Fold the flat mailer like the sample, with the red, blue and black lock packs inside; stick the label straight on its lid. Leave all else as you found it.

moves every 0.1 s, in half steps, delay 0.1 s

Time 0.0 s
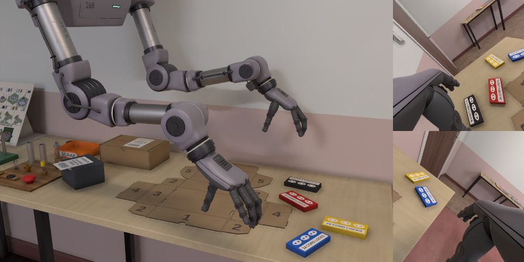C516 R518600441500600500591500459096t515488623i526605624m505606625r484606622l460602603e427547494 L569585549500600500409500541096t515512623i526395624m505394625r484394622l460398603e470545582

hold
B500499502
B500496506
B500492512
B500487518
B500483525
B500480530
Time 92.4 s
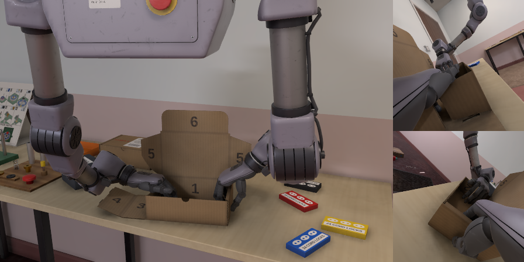C516 R522627501495600501402495517006t517538622i521558624m505560624r488562620l469561609e545562424 L475632506545586474412548507000t556397574i522438625m505425630r487433622l469437610e420560460

Rt513462503l500501500
Rt516466499
Rt517473494i500499500
Rt518476490
Rt518482489
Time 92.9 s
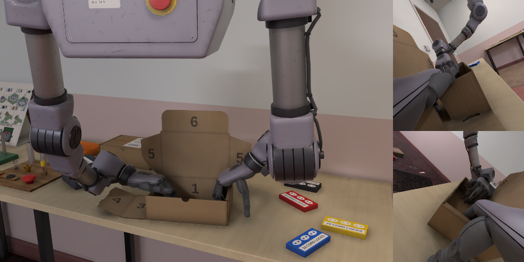C516 R522628501495600501402495517058t544486620i522560624m505560623r488562620l469562609e545562424 L475632506545586474412548507000t556397574i522438625m505425630r487433622l469437610e420560460

Rt518491490
Rt518498491
Rt518501491
Rt518503491
Rt517504490
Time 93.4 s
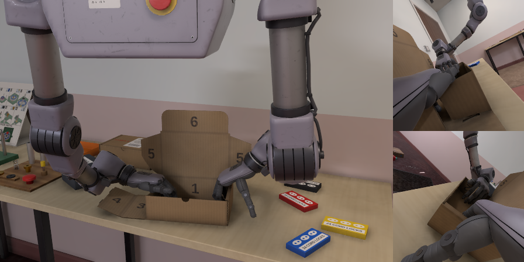C516 R522628501495600501402495517066t575479604i522560624m505560623r488562620l469562609e545562424 L475632506545586474412548507000t556397574i522438625m505425630r487433622l469437610e420560460

Rt516504489
Rt515505488
Rt514505487
R500500496t513505486
Rt513506486
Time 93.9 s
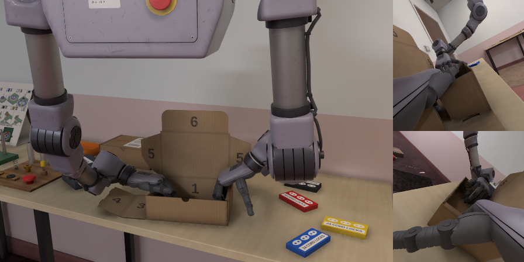C516 R522628501495600501402495517058t599487584i522560624m505560623r488562620l469562609e545562424 L475632506545586474412548507000t556397574i522438625m505425630r487433622l469437610e420560460

Rt512507485
Rt511507485
Rt509508484
R496500498501500502500t508507483
R488500500502500512500t507505482
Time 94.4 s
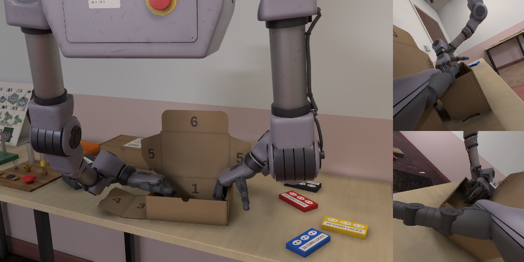C516 R522627501495600501402495517045t617500559i522560624m505560623r488562620l469562609e545562423 L475632506545586474412548507000t556397574i522438625m505425630r487433622l469437610e420560460

R480498502505500525500t505506485
R476498502506500531500t503503489
R474500503505500529500t501499493
R478504501503500526500t500496496
R481510499504500523500
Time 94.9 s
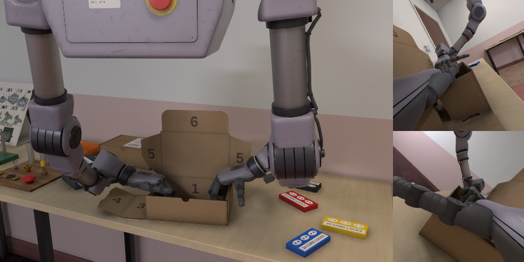C516 R516627502471596505406471516040t622504542i521559624m505560623r488562620l469562609e546562426 L475632506545586474412548507000t556397574i522438625m505425630r487433622l469437610e420560460

R483512498503500521500
R484512500504500519500
R490506499501500511500t499496498
R494504497500500504500
hold
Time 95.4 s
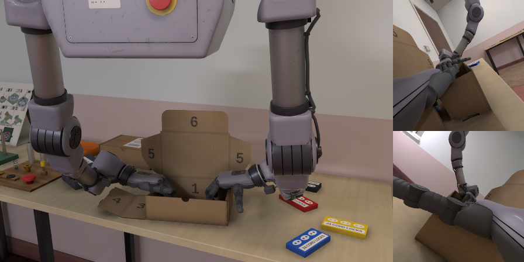C516 R513629503459591507411458515043t621501540i521559624m505560623r488562620l469562609e546562429 L475632506545586474412548507000t556397574i522438625m505425630r487433622l469437610e420560460

hold
Ri499485494m500487494r501490499l502490498
Ri499484493m500485491r501485493l503486496
Ri499485492m500486490r501485492l503486495
Ri499492494m500487489r501486491l502491495
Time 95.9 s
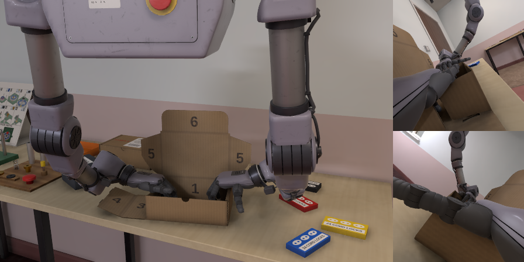C516 R513629503459591507411458515028t621500540i520543617m505545614r489548614l472548605e546562429 L475632506545586474412548507000t556397574i522438625m505425630r487433622l469437610e420560460

Ri500495495m500489489r501487490l501494496
Ri500497496m500493491r501489491l501496496
Ri500497495m500497493r500494492
Ri500497495m500499494r500497494
Ri500497495m500499494r500499495
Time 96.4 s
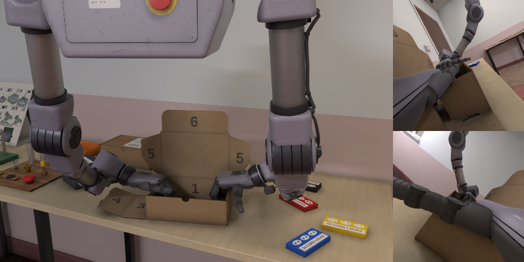C516 R513629503459591507411458515019t621501540i520535608m505534599r490533601l473541600e546562429 L475632506545586474412548507000t556397574i522438625m505425630r487433622l469437610e420560460

Ri500498495m500500494r500499495
Ri500498495m500500494r500499495
Ri500499495r500499495
Ri500499495
R498506497i500499495m500500499r500500497
R499512498i500499495r500500496
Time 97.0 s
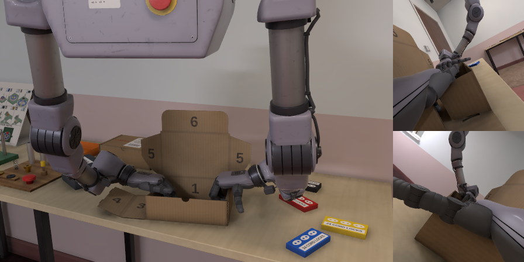C516 R513629503459591507411458515017t621501540i520532598m505534591r490532593l473541600e546562430 L475632506545586474412548507000t556397574i522438625m505425630r487433622l469437610e420560460

R499514498i500499497r500499496
R498514497
R498514497r500498499
R498514497r500497501
R500514496r500497503
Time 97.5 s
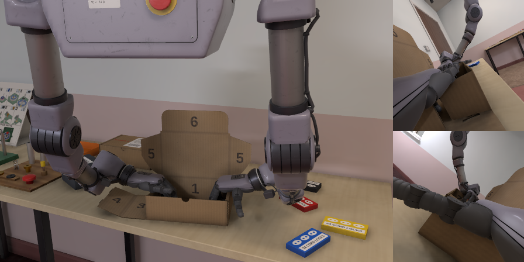C516 R513633503459591507410458515017t621500540i520531595m505534591r490532591l473541600e546561432 L475632506545586474412548507000t556397574i522438625m505425630r487433622l469437610e420560460

R500514496r500498503
Rr500499502
Rr500501500
Rr500502497
Ri500501501r500503497
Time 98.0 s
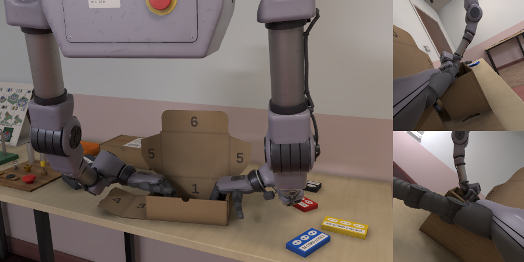C516 R513633503460591509410459515017t621500540i520531595m505534591r490532593l473541600e546561432 L475632506545586474412548507000t556397574i522438625m505425630r487433622l469437610e420560460

R496494498498500501500r500503497
R493462495r500501498
R490428494498500501500r500499500
R493410492498500497500i500499499r500498501
R498412492497500495500
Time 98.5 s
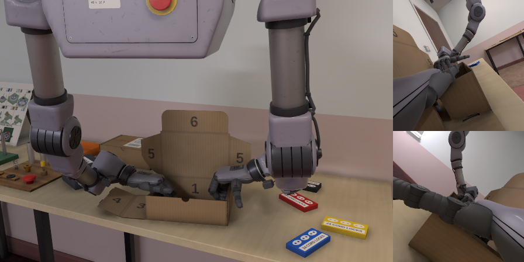C516 R512620503462592509409461515017t621500540i520532596m505534591r490533591l473541600e545562424 L475632506545586474412548507000t556397574i522438625m505425630r487433622l469437610e420560460

R499450494498500497500r500499501
hold
R497500495
hold
hold
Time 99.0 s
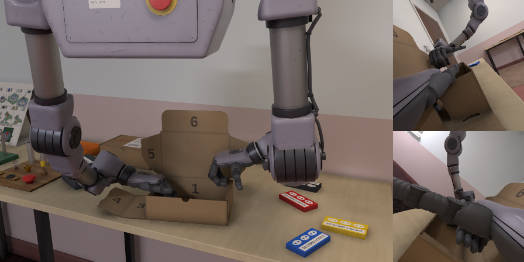C516 R513613502464593508408463516017t621500540i520531595m505534591r490532592l473541600e545562422 L475632506545586474412548507000t556397574i522438625m505425630r487433622l469437610e420560460

L496500498500500500500
hold
Lm500511497r501506498
Lm500510497
Lm500511496
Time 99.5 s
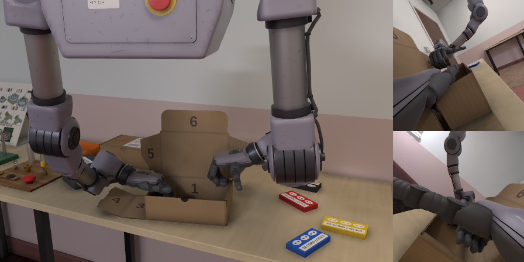C516 R512613502464593508408463516017t621500540i520531595m505534591r490532592l473541600e545562422 L475631506546585475413549508000t556397574i522438625m505434628r488444618l469437610e419561459

Lm500512496
Lm500511496
R499500498
R505486497500500491500
R512470493495500480500
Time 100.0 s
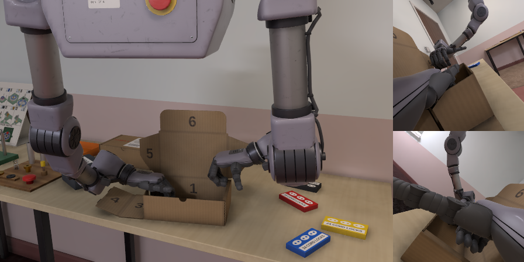C516 R513612501466594508408465516017t621500540i520531595m505534591r490532592l473541600e546562421 L475631506546585475413549507000t556397574i522438625m505439626r488444618l469437610e420560459

R515466487493500472500 Lm500508497
R514470480492500465500
R515474478491500464500
R516474479492500465500
R511484487494500478500
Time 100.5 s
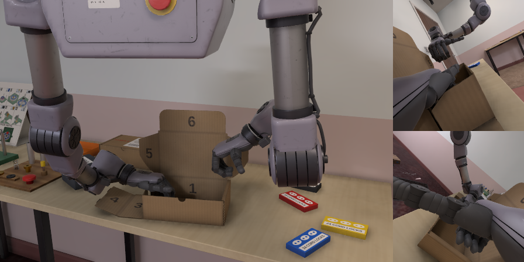C516 R519604497496600501402496517017t621500540i520531595m505534591r490532592l473541600e545562417 L475631506546585474413549507000t556397574i522438625m505440625r488444618l469437610e420560459

R503494494497500490500
hold
hold
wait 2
R500500500
R501500502
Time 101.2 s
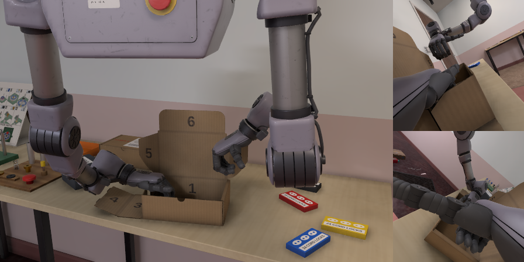C516 R519603496500600500401500517017t621500540i520531595m505534591r490532592l473541600e544562417 L475631506546585475413549507000t556397574i522438625m505441625r488444618l469437610e420560459

L498508497
hold
hold
Rt500499502i500501502
Rt492492523i500511516m500501498r500500499
Rt471484550i502535530m500502496r500500493l501497497
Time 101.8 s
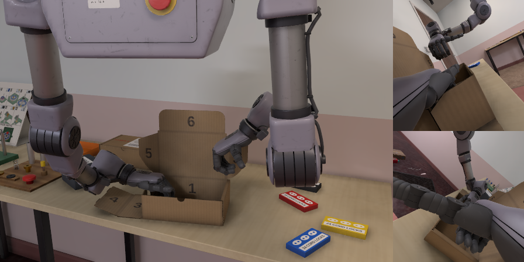C516 R519603496500600500401500517018t621500542i520532597m505534591r490532592l473541600e544562418 L475631506546585475413549507000t556397574i522438625m505441625r488444618l469437610e420560459

Rt444484564i505561526m500506489r500502486l501491481
Rt419494555i505557511m500507489r499505481l501494468
Rt424504532i503533500m500507490r499506484l499500470
Ri502514497l499505481
Rm500502497
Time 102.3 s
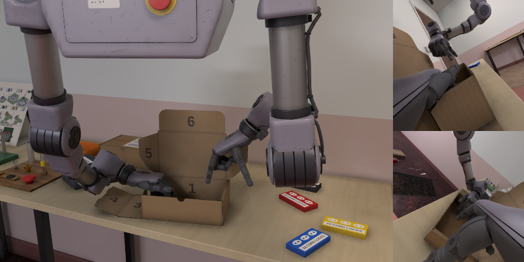C516 R519603496500600500401500517072t526485622i525601626m505542576r489538569l474535565e544562418 L475631506546585475413549507000t556397574i522438625m505441625r488444618l469437610e420560459

Rr500502498
R496502500t499505502i500497501r500502498
R487502501t499508502i499493501
R478502501500502500500t499510501i499490501
R473502501t500510500i499490500
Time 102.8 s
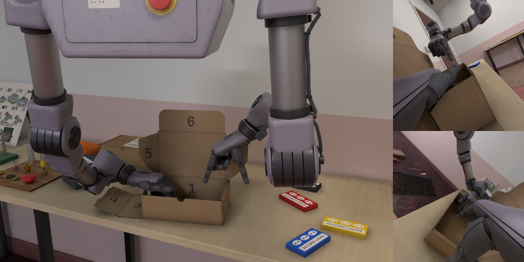C516 R518604497500600500402500517062t515494625i525598626m505544574r489540566l473537560e542563418 L475631506546585475413549507000t556397574i522438625m505442625r488444618l469437610e420560459

R471502502t500510497i499490496
R472502504t500510492i499491492
R474502503500502500500t500511497i499492500l500500499
R474502503t500499499i500501499l500501500
R473502501t500499497i500500496l500501500
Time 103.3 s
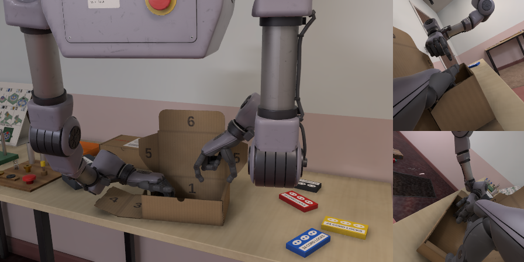C516 R511604497500600500402500519039t515510620i524584621m505544574r489540566l473537559e535563418 L475631506546585475413549507000t556397574i522438625m505441625r488444618l469437610e420560459

R474502503t500510499i499489497m500500499r500500499l500500499
R474502503500502500500t500499499i500501499m500500501r500499500l500499500
R474504503t500501500i500499500m500500501r500499500
R476508502t501508498i500492497m500500498r500500498l500500499
R482516501t500496499i500503499m500500499r500501500l500500501
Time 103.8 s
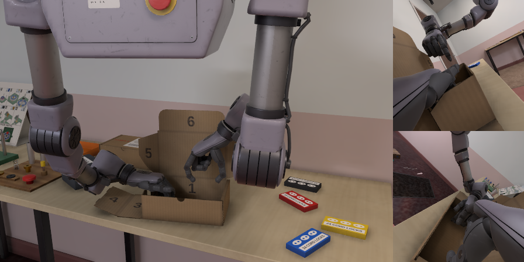C516 R504605498500600500402500520035t515512619i524580619m505544575r489539566l473537559e527562419 L475631506546585475413549507000t556397574i522438625m505442625r488444618l469437610e420560459

R487522501t500497500i500503500l500500501
R489526501t500503500i500497500m500500499r500500499l500500499
R491526500t500498499i500503500m500500501r500500501l500501500
R494528501t500501500i500499499m500499500r500500499l500500499
R496530500t500505500i500495499m500500497r500500497l500500498
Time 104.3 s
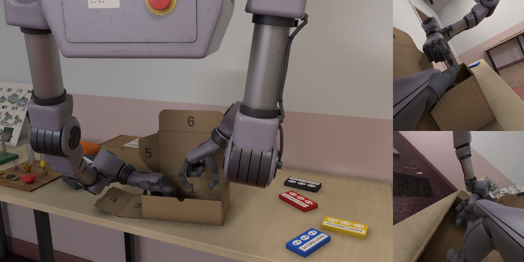C516 R500611499500600500402500520033t515513618i524579619m505543573r489540565l473538559e525562419 L475631506546585475413549507000t556397574i522438625m505442625r488444618l469437610e420560459

R496534500t500496499i500504500m500500501r500500501l500500501
R497534499
R499534498i501507500
R502534499t500498499
R500536500
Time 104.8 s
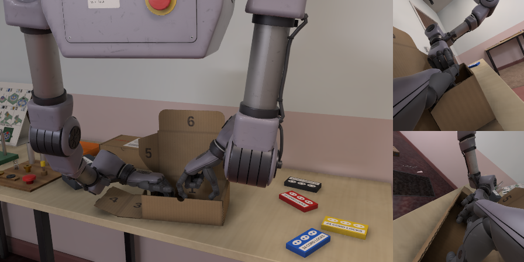C516 R500620499500600500402500520039t515509617i524584618m505543574r489540566l473538560e526562420 L475631506546585475413549507000t556397574i522438625m505442625r488444618l469437610e420560459

R500534500
R499536498
R501530497
R501516497
hold
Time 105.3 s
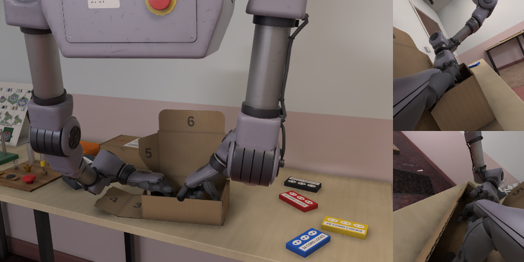C516 R500629499500600500402500520039t515509616i524584618m505543574r489540566l473538560e527562421 L475631506546585475413549507000t556397574i522438625m505442625r488444618l469437610e420560459

hold
hold
R499504498
R499510498
R500514500
R500514500
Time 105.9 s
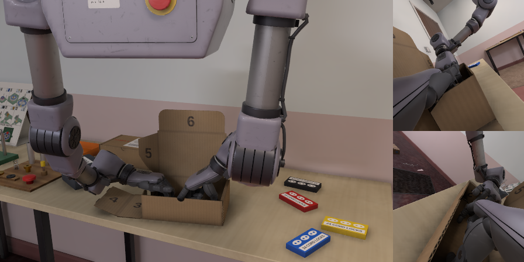C516 R500630499500600500402500520039t515509616i524584618m505543574r489540566l473538560e527562422 L475631506546585475413549507000t556397574i522438625m505442624r488444618l469437610e420560459

R500514500
R500516500
R499520498
Rt499500501
R500520496
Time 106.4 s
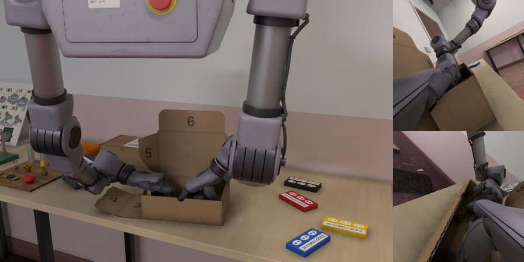C516 R500631499500600500402500520040t517509616i524584617m505543574r489540566l473538560e527562422 L475631506546585475413549507000t556397574i522438625m505442624r488444618l469437610e420560459

hold
Rt498500502i500499502
hold
Rt497500502 L495506496
R500524496 L500474496
L502436495
L499410498501500502500
R502522496t497501502i500501502 L489408501
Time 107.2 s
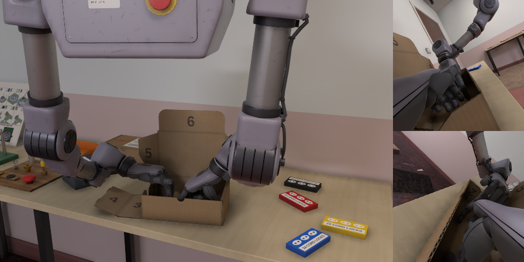C516 R500631500500600499402500520040t516508616i524583617m505543574r489540566l473538560e527562423 L475620506544586475412547507000t556397574i522438625m505446623r488444618l469437610e417561453

L487436501501502502500
Rt496502502 L491474500
L497496499500500500500
hold
Ri500502501
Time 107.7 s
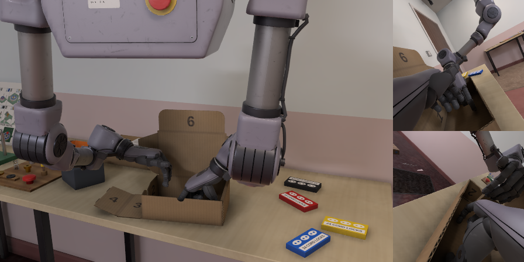C516 R500631499500600499402500520040t516509617i524583618m505543574r489540566l473538560e527562423 L473612506543587476412546508000t556397574i522438625m505447623r488444618l469437610e415561450

L486488503502500503500
L463466512506502510500
Rt495501501 L436456518509502516500
L420460520514502520500
L411464518513502523500
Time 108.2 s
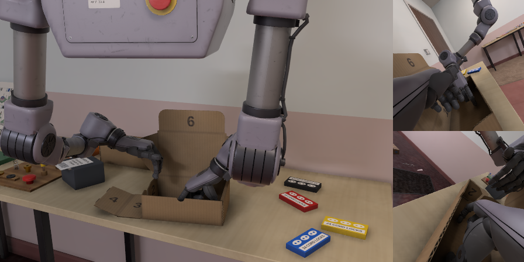C516 R500631499500600499402500520039t516509617i524584618m505543574r489540566l473538560e527562422 L461604509534592481408536512000t556397574i522438625m505447623r488444618l469437610e405560450

L410466519513504523500
L412468520513504523500
Rt495501501 L411468518514504524500
L411468518514502524500
L411470518514502524500
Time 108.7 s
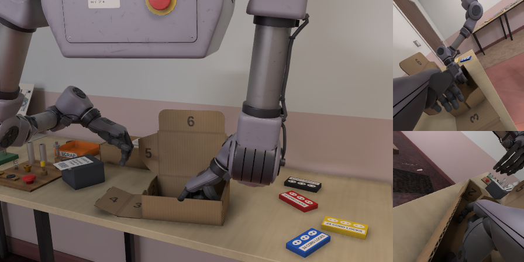C516 R500631499500600499402500521039t516509616i524583618m505543574r489540566l473538560e527562422 L439596514514599492403516518000t556397574i522438625m505447623r488444618l469437610e388553452

L412482520513502523500
Rt494501502 L419502519510502522500
L426528515507502521500
L427550514506502522500
L430564514506500522500
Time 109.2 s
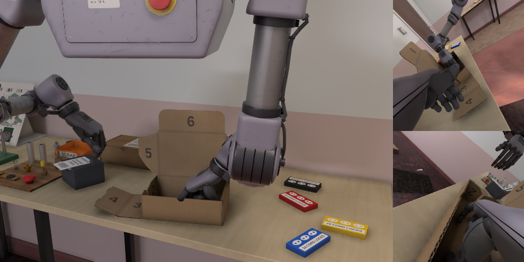C516 R500631499500600499402500521039t516509617i524583618m505543574r489540566l473538560e527562422 L414599520492600502402492520000t556397574i522438625m505447623r488444618l469437610e373543453

Ri500502502 L434568514505500520500
Rt494501501 L433568512505500520500
L433566512505500520500
R501524497 L446552510504500519500
L473526506
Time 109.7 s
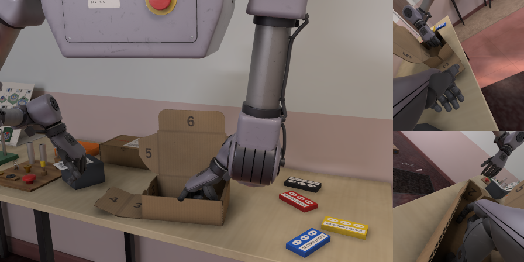C516 R500631499500600499402500521039t516509617i524583618m505543574r489540566l473538560e527562422 L397616523474596505405474519000t556397574i522438625m505447623r488444618l469437610e374544455

Rt494502501
R501522497i500503501
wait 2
Rt493502501 Lt499499500i504459498m500450507r496450504l492464494
Li508424477m500403482r492414482l488443478
Li507434474m500414474l490452477
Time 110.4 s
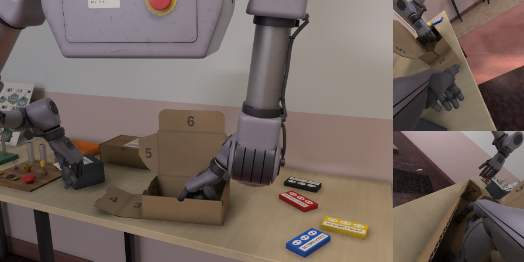C516 R500631499500600499402500521039t516509617i524583618m505543574r489540566l473538560e527562422 L396617524473596506406472519000t556396574i523427627m505434629r487431623l467427610e374544455

Ri500503501 Lt501500500i504465477r496465478l495479484
L497500499t500501500i501489489r499489490l498493493
Rt498501501 Lt499500500i501495494m500497496
Rt499501501 Lt495498500
Rt500501502 Lt493497500m500499499l500499498
